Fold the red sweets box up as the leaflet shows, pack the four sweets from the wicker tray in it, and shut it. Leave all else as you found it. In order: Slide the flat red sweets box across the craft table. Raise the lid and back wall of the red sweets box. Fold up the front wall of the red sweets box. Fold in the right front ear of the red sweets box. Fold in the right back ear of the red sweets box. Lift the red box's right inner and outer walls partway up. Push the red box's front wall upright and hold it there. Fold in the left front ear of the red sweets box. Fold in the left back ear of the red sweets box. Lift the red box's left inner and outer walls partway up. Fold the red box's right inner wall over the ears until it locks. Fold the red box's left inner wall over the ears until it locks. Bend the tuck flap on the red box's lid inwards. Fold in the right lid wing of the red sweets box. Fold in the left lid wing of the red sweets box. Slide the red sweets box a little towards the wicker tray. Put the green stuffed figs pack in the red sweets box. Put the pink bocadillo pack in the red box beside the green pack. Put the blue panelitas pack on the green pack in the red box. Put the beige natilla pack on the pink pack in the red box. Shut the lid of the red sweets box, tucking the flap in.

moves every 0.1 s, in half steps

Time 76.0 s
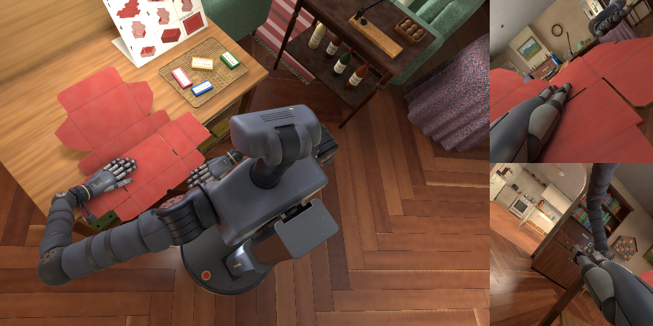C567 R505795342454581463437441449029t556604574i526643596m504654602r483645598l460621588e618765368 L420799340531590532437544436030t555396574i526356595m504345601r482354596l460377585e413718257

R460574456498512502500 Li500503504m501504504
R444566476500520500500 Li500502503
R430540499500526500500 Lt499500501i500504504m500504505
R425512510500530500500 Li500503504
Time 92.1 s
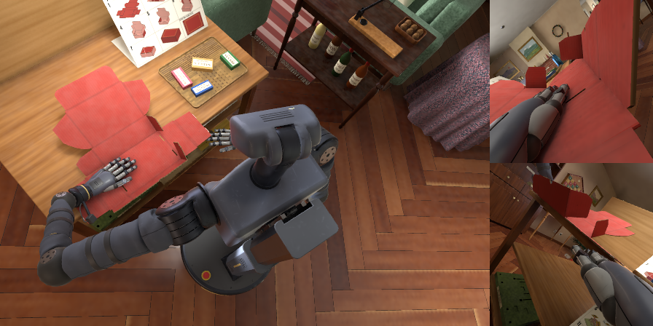C567 R524808390450587497413450497029t556604574i527644597m504654602r482645597l460623585e611770330 L420799340532589532438545436028t551395574i527356596m504346601r482355596l460377585e413718257

R492456503 Lt501501500m500506506
R498454504 Li500504505r500501502
R491452509502494502500 Lt500500501
R480446518500484502500 Lt501500501
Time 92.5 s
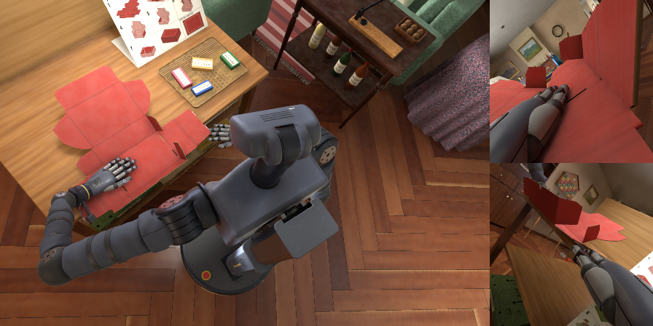C567 R522798391450586498414450497029t556604574i527644597m504653602r482645597l460623585e613770332 L420799340532589532437545436028t550395574i527356597m505347602r482355597l460377585e413718258

R469440527500476504500 Lm500506507
R457436530499470506500 Li500504504
R447436529497468506500
R439438522497466506500e442508601 Lt500501500m500506506
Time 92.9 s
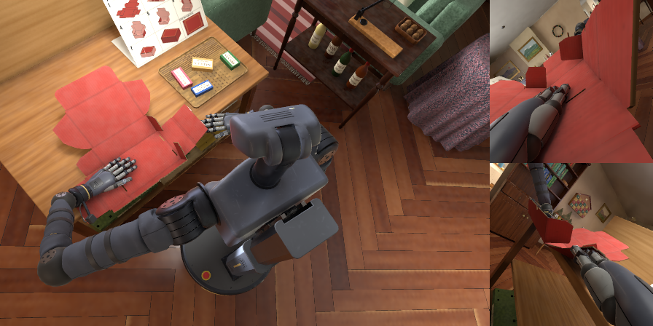C567 R515786395448585489417447482029t556604574i527643597m504653603r482645597l460623585e608772353 L420799340532589532438545436028t552395575i527356597m504346602r482355597l460377585e413718257

R432442515497466506500
R425450510497468506500
R421456502498468504500 Lt499499500
R421462490498464502500m500502498
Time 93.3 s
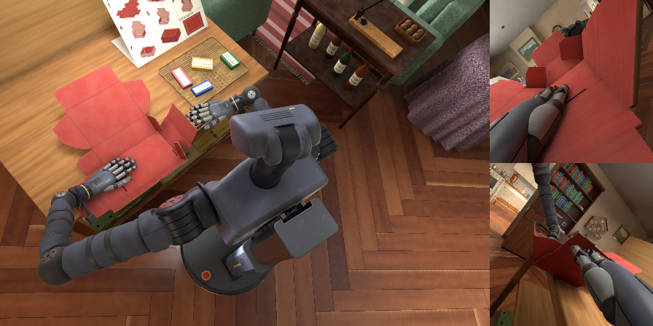C567 R499773398450582473427443461029t556604574i527643597m504652603r482645597l460623585e592771372 L420799340532589532437545436028t551395574i527357597m505347602r482355597l460377585e413718257

R424468476500468502500
R430476461500480502500e445488529 Lt499500500r500502502
R437486451500492500500m501502498e468492515 Lt500501501
R445496452500498500500m501502497e485494513 Lt501501501m500506507
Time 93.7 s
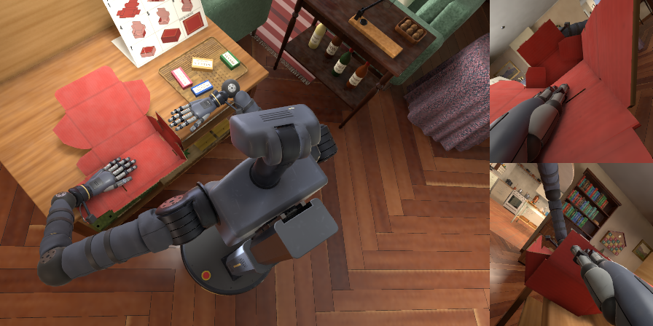C567 R484768390455582465435443450030t556604574i527643597m504654601r482645597l460623585e580769380 L420799340532589532438545436028t550394574i527357597m504347602r482355597l460377585e413718257

R457502464e493496511 Lt500500501i500504505
R478504482m500499500e499498506 Lr501502502
R505502507 Lt501501500
R537500536m500501498 Lt499500500
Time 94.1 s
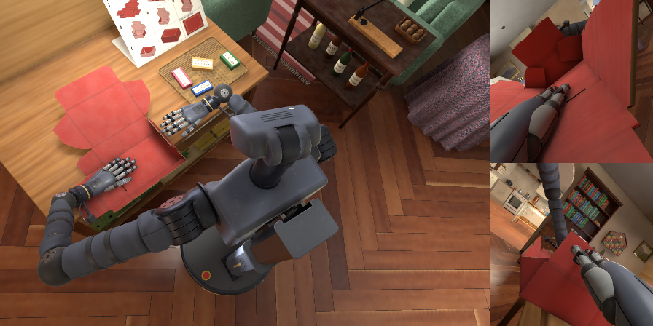C567 R479768385455582465436443450029t556604574i527643597m505653603r482645597l460623585e579768382 L420799340532589532438545436028t552395574i527356597m504346602r482355597l460377585e413718257

R559506552500504500500 Lt500501500i501503504r501502503
R567514553500512500500m500502496 Lm500506506
R570510545500518496500m500502495 Lt503502501i500503503r500502503
R568488539505518492500 Lt503501501i499504504
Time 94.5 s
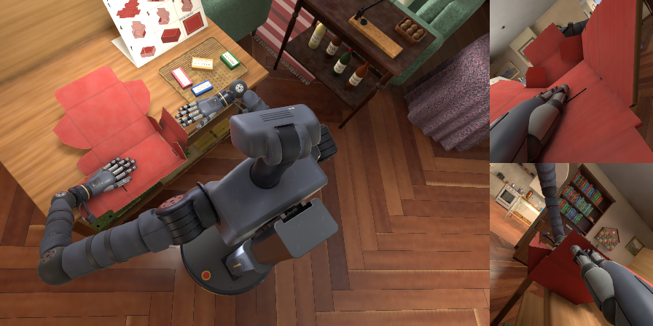C567 R493770396452582468432443455029t556604574i527644597m505653603r482645597l460623585e592767382 L420799340532589532438545436028t550395574i527356597m505347602r483355598l460377585e413718257

R567464537507514489500m500503496 Lt502501501i499503503
R567450535508512485500m500501500 Lr500503503
R553456528508508485500m500499502
R527476515 Lt500500499r500502502
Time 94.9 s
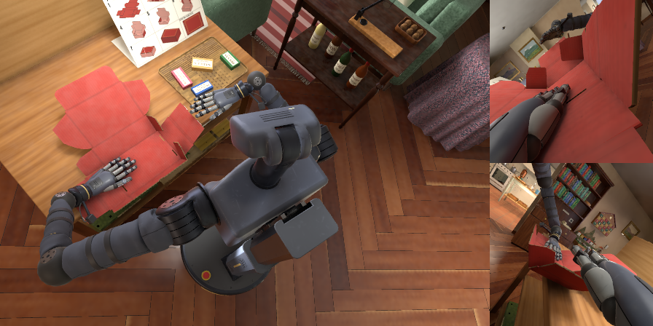C567 R507761403458588478423452459030t556604574i527644597m505655601r482645597l460623585e603762386 L420799340532589532438546437028t552395575i527357598m505347603r483356598l460377585e413718257

Li500502502m499505505r500501501
Lt500499499i500502501
Lt501500500i500502501
Li500502500
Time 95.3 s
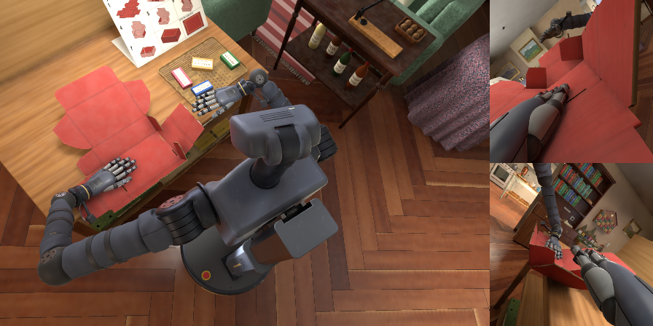C567 R508760404459588478422453458029t556604574i527644597m505653602r482645597l460623585e604762387 L420799340532589532438546437028t551395574i526357598m504347602r482355598l460377585e413718257

Li500501499
Rt509494503i499496504m500498502 Li500500498m500505505
Rt522470519i498490511m499488511r501495505l501499501 Li500502500m500505506
Rt516440537i496475521m499475518r502486513l503496505 Lr500502502
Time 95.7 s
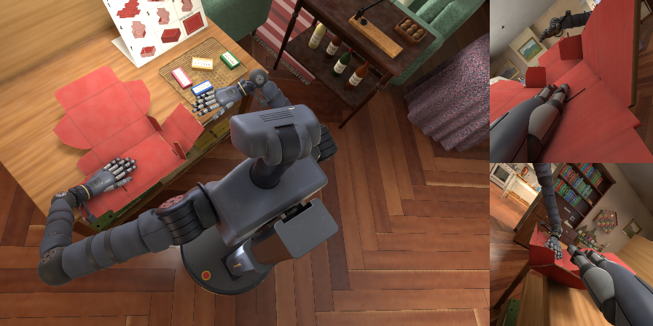C567 R508760404459588478422453458033t565597579i526640601m505650605r482644599l460623585e604762387 L420799340532589532437545436028t551395574i527356595m504346601r482355597l460377585e413718257

Rt484416546i495468522m499466518r504477517l507489511
Rt446413533m500465513r504474516l509487512
Rt449440514i498486507r503477511l508486512
Rt467469500i500494502r501485506l505492506 Li500501502
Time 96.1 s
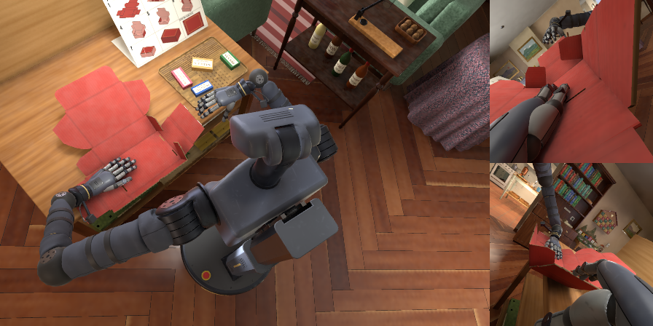C567 R508760404459588478422453458094t532500626i521609623m504609625r487615619l470609598e604762387 L420799340532589532437545436028t551395574i527357595m504346601r482355597l460377585e413718257

Rt488487497i500497501l502496503 Lt500501501
Rt491495498r500497501l501498502 Li501501503r500503503
R490496495500504496500l501499501
R463478470504514484500e475500512 Lt500500501i500502503
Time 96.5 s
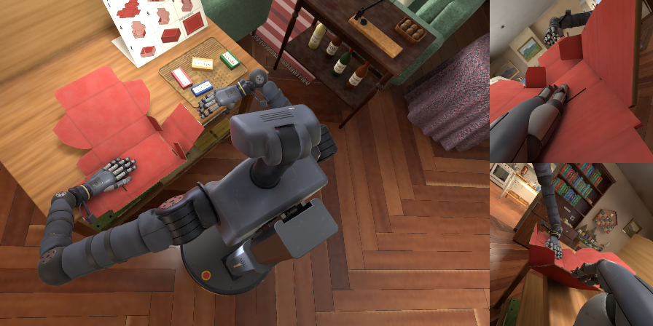C567 R508760404459588478422453459096t518488623i521606624m504606625r487607621l471605602e603762387 L420799340532589532437545436029t550395574i527357596m504346601r482355597l460377585e413718257

R435460445509526473500e445496527 Lt501500501i500502503r500503504
R422452436511530467500e416490540 Lt500500501
R420452436509532467500e391484541 Lt500501501i500502503
R422454434509534469500e370478535
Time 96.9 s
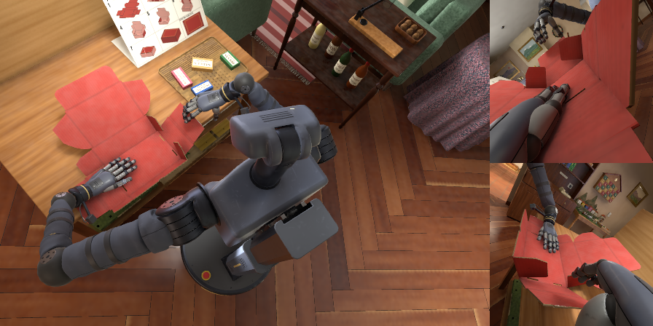C567 R495752393475596490408473472096t515488623i521606624m504606625r487607621l472604602e586760395 L420799340532589532437545436029t551395574i527356596m504346602r482355597l460377585e413718257

R425460430509536471500e362468528 Lt499500500r501503503
R430472420505538474500e377454528
R436488413502542478500e395442528
R447504410500544484500e408442519 Li500502503
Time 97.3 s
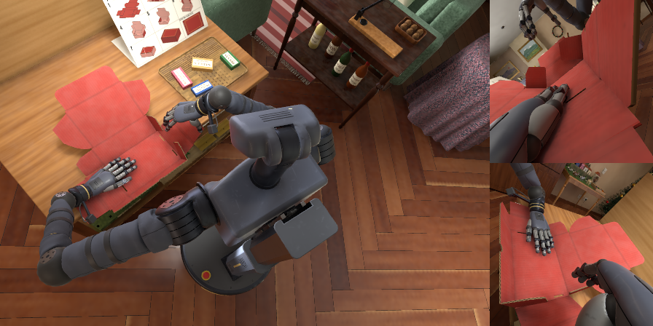C567 R481745377494600499400494497096t515488623i521606624m504606625r487607621l472604602e560750401 L420799340532589532437545436028t550395574i527356596m504346602r482355597l460377585e413718257

R453518407499542490500e413448505 Lt500500501m500506505
R459532407497540492500e418454494
R462546418497538490500e423456486 Li500504504m500506506
R472568439497528490500e450464493 Lt499501500i500504505
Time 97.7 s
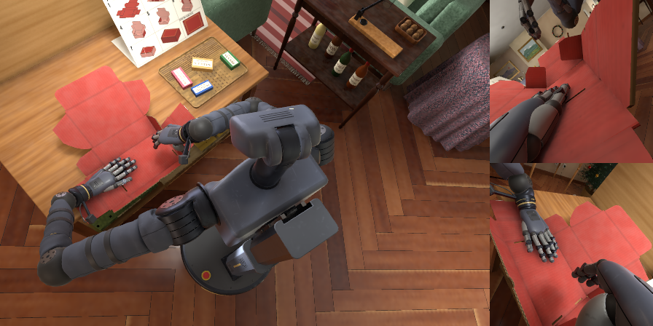C567 R470751355504600499405504531096t515488623i521606624m504606625r487607621l472604602e541739400 L420799340532589532437545436028t552395574i527356597m504347601r482355597l460377585e413718257

R482586462497518492500e478476502 Lt500501500i500504504r501503504
R491590485495508493500e504502502 Li500503503m501507507
R496582500495502493500e518520498 Lt499500500i500506506m500506507
R497566506 Lt500500501r500502502
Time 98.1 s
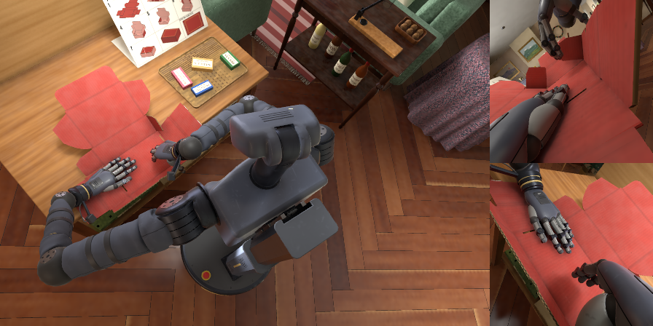C567 R468770350510599496409511539096t515488623i521606624m504606625r487607621l472604602e540739400 L420799340532589532438545437028t550395574i527357598m505347602r483355598l460377585e413718257

R493546509498500496500 Li500502501m500506506r500503503
R484522516495500489500 Li500501500m500505505r500502502
R475504526493500485500 Lt498499500i500501500
R473498531490500479500e473466507 Li500501500
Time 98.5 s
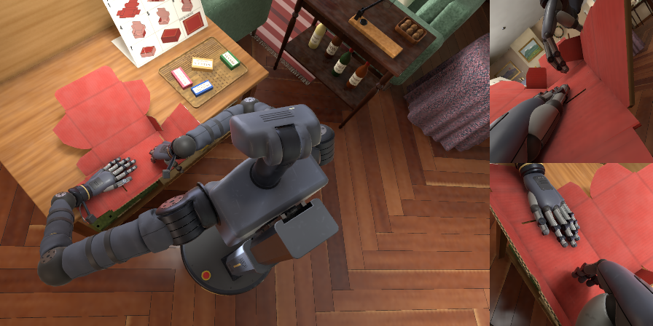C567 R466775353517598493410518538096t515487622i521606624m504606625r487607621l472604602e540739400 L420799340532589533438546437028t551395575i527357598m504347603r482356598l460377585e413718257

R475504530487500471500e467450513 Lt499499499i500502500r500502502
R481510524486500462500e459442508 Li500502499m500505505
R490512515484500462500e462448500 L496506496i500504501r501502502
R499512508488500475500t499503501e478470498 L484470484491502509500t500501500i501500499e500472480
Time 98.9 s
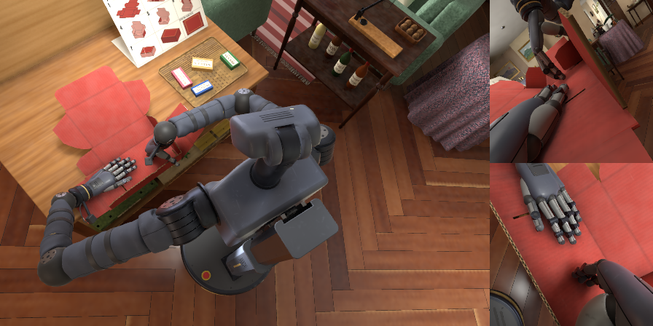C567 R462775358539590483417543535096t515486622i521606624m505605625r487607621l472604602e532728401 L420799340531589532437545436027t550394574i526358596m504347602r482355597l460377585e413717257

Rt499503501m499502501 L467442470487502513500i501497496
R510516501 L449448449t505502501i500499500m501501501r500500499
Rm499504501 L439472431t506501501i500499501m500496496r500498498
Rt500503500m498503501 L432490421i500500501m500495495
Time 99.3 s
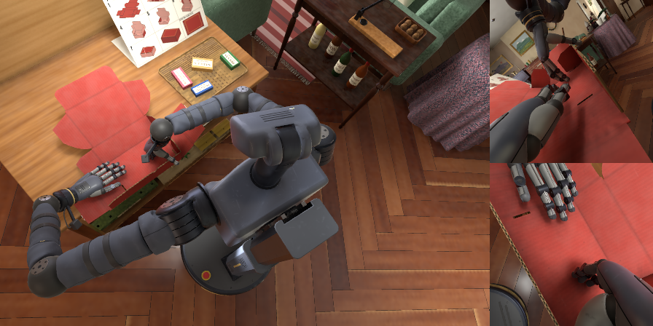C567 R462775358541589482417545534096t515488623i521606624m505605624r487607621l472604602e531726401 L410790329526593527435538434027t554396574i527356595m504350606r483356598l460377585e413708251

Rt500503500m498503501 L430494420i500500502
Rt500503500m498504501 L432496421t498499500
Rt500504501 L439496423t499499500
Rm498505501 L464498438t502501500i500501500
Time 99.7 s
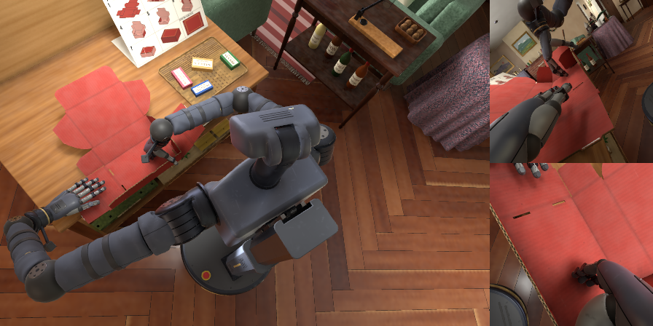C567 R462775358541589482417545534096t515491623i521606624m505605625r487607621l472604602e531726401 L396788312527593527435538435029t555396574i527356597m504347602r483355597l460377585e414706249

L489498453t501500500i500499498
Rm498506501 L500500458
L502500460i500499498
L503502466t498499500i500498497
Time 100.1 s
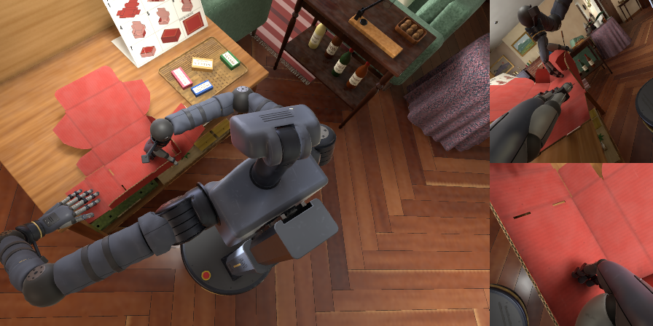C567 R462774358541590482417545534096t516492623i521606624m504605625r487607621l472604602e531726401 L395788301527593527435538434029t556396574i527358599m504347602r483355597l460377585e414703247

Rm498506501 L506500479t498499500i500498497e505496486
L507502487t501500500i500498497e507498487
L509502487e507496487
Rt500501500m497507500 L507500489e505496488
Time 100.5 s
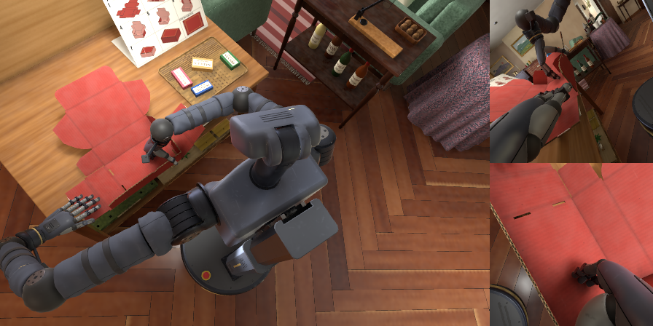C567 R462774358541590483417544534096t515492623i521606624m504605626r487607621l472604602e531726401 L396788298527593527435538434028t556396574i526359600m504347602r483355597l460377585e416702244

L507502489e503496492
Rm497508500 L507500491t499500500e503496488
L507500493e505498488
L511502489e508502485
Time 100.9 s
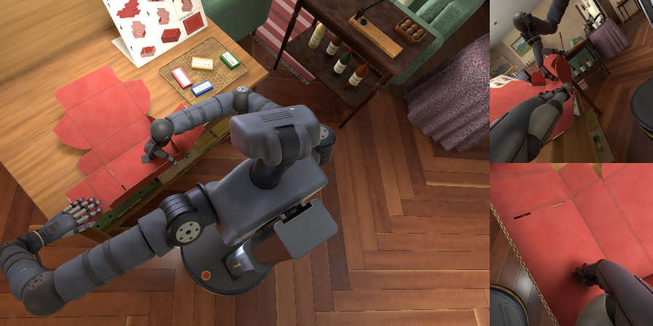C567 R462774358541590483417544534096t516492623i521606624m504605626r487607621l472604602e531726401 L398788295527593527434538434028t555396574i526359600m504347602r483355597l460377585e417701242

Rm497509499 L509500491e510504483
L507500489e512506481
L505500488
Rm498509499 L507500489
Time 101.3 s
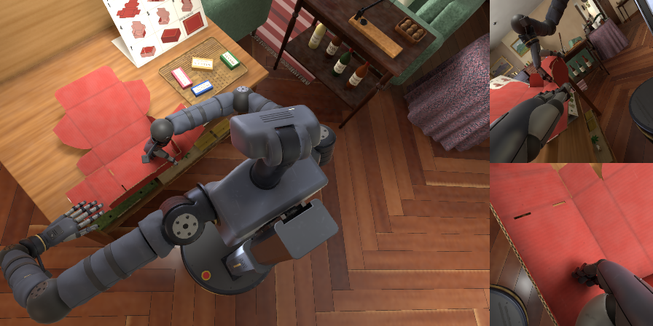C567 R462774358541590483417544534096t516492623i521606624m504605626r487607621l472604602e531726401 L400788292527593527434538434028t555396574i526359600m504347602r483355597l460377585e420702238

L507500491
Rm498510498 L517502476
L538500446e567544432
L559500432e599558416
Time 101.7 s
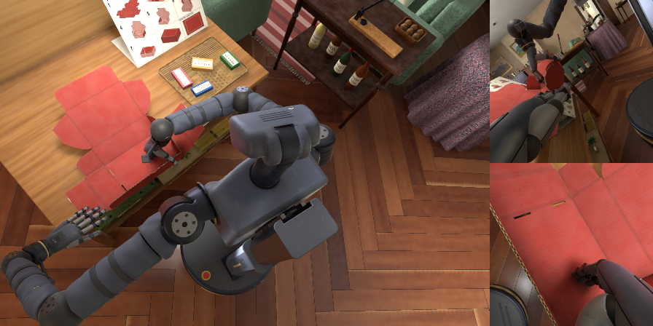C567 R462774358541590482417545534096t516491623i521606624m504605625r487607621l472604602e531726401 L405788286527593527434538435028t555396574i526359600m504347602r483355597l460377585e428708229

Rt499502501m497511499 L574502447e606558426
L580504488e591556451
L579506536e577562474
L561504554e553556491
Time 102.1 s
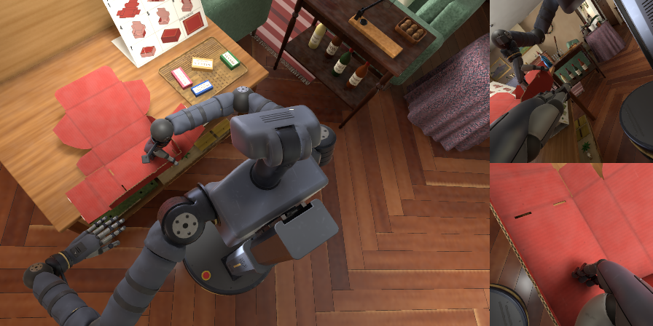C567 R463774357541589482417545534096t516491623i521606624m504607625r487607621l472604602e531726401 L421788281526593527434537434028t555396574i526359600m504347602r483355597l460377585e448720217

Rt499501500 L529502535e522530500
Rm498510499 L505500511e504508500
hold
hold
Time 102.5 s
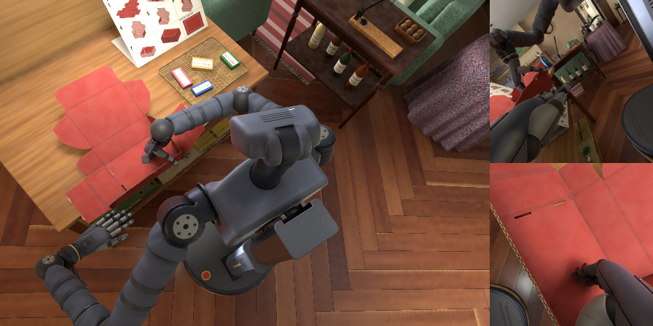C567 R462774357541590482417545534096t515491623i521606624m504606625r487607621l472604602e531726401 L425788286527593527434537434028t555396574i526359600m504347602r483355597l460377585e451724217

Rt500501500
hold
L496502504
hold
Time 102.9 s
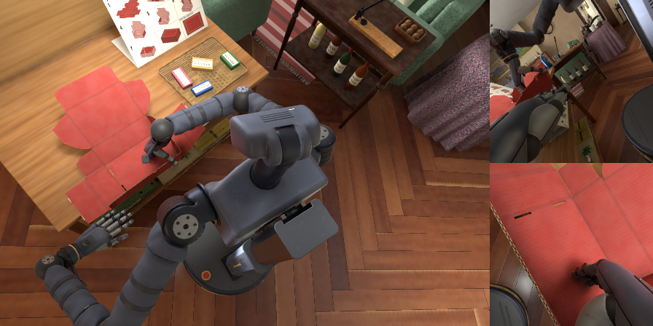C567 R462774357541590482417545534096t516492623i521606624m504606625r487607621l472604602e531726401 L425788286527593527435538434028t555396574i526359600m504347602r483355597l460377585e451724217

Rt500501500
L500502502
Rt499501500
hold
Rm498511499
L491502509e495508508
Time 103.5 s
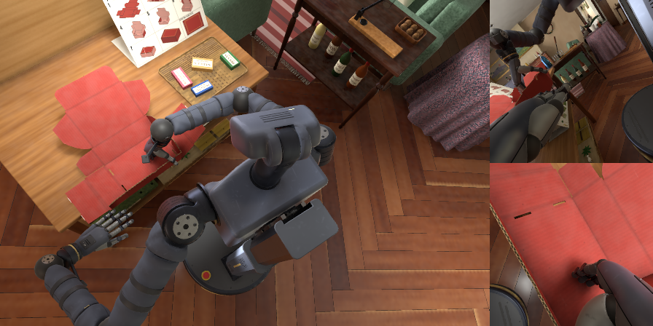C567 R462774358541590482417545534096t516492623i521606624m504606625r487607621l472604602e531726401 L425789286527593527434538435028t555396574i526359600m504347602r483355597l460377585e451724217

L475502528e486528521
L462500542e471528531
L455500548
L453502547
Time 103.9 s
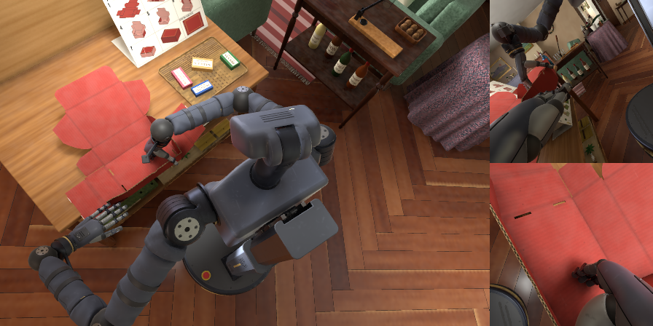C567 R462774358541590482417545534096t515492623i521606624m504606625r487607621l472604602e531726401 L418789293527593527434538435028t555396574i526359600m504347602r483355597l461377585e445729223

L455502548
L459500550
L470500555r498500500
Rm498512498 L480500560e467502533
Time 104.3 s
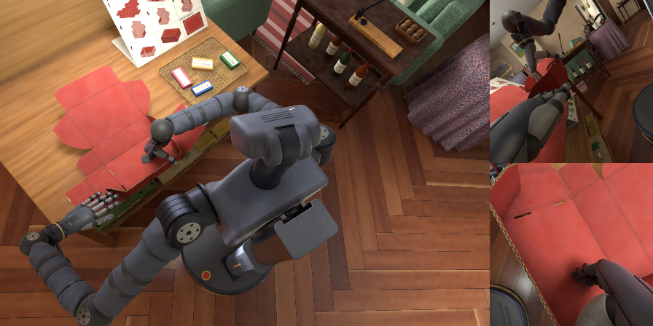C567 R462774358541590483417544534096t515492623i521606624m504606625r487607621l472604602e531726401 L410789304527593527434538435028t555396574i526359600m504347602r484355598l460377585e436731231

L490500563e471502531
L496500564
L508502563
Rt501500500 L514502562
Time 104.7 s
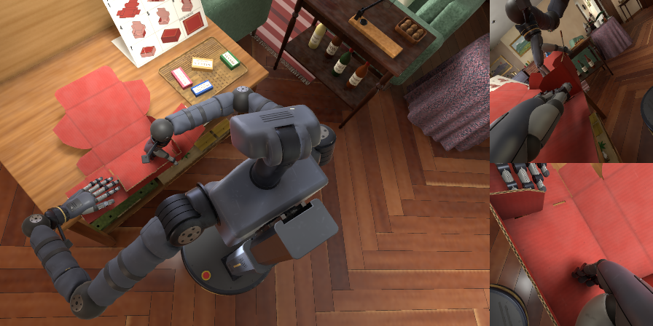C567 R462774358541590483417545534096t515492623i521606624m504606625r487607621l472604602e531726401 L409789315527593526434538435028t555396574i526359600m505347602r482355597l460377585e431732238

L508502563
L506502561
L514504556
Rt499501500 L527508549
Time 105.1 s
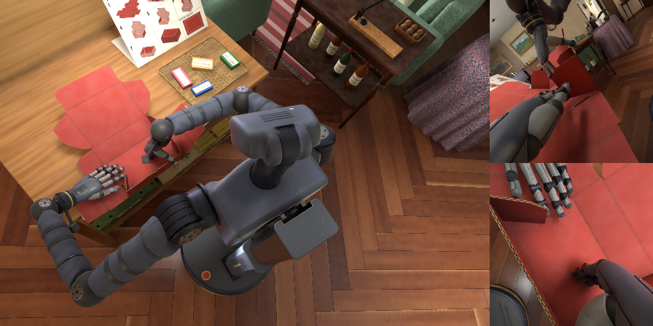C567 R462774358541590483417545534096t516491623i521606624m504606625r487607621l472604602e531726401 L413789329527593526434538434028t555396574i526359600m504347602r482355597l460377585e429736245

L536508540i501497496e501510508
L539508530
Rm498513498 L536508520t501500500
L535508512
